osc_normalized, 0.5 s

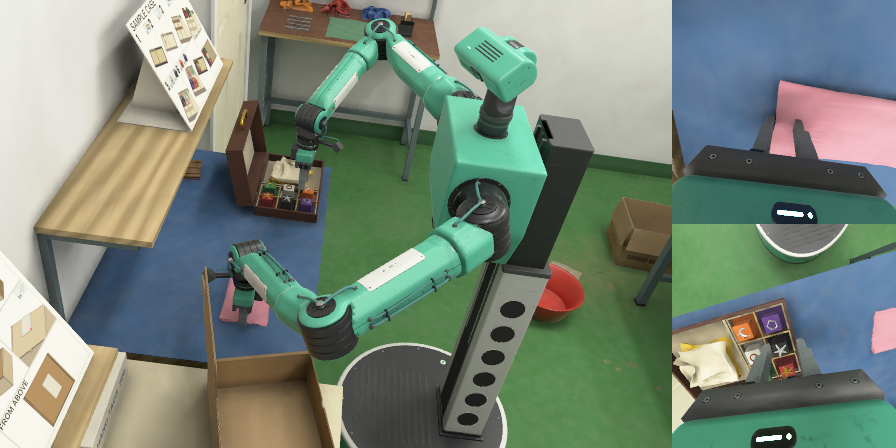R 482 -264 916, 0 5 -100, 8 100 5, 37. L 574 195 793, 1 -3 -100, 1 -100 3, 28. Base. Camera 417 1350 2007, -3 -79 -61, -99 -6 13

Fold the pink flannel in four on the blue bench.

[0.000, 0.000, 0.000, 0.000, 0.000, 0.000, 0.33, 0.000, -0.034, 0.000, 0.007, 0.010, 0.000, 0.71, 0.000, 0.000, 0.000]
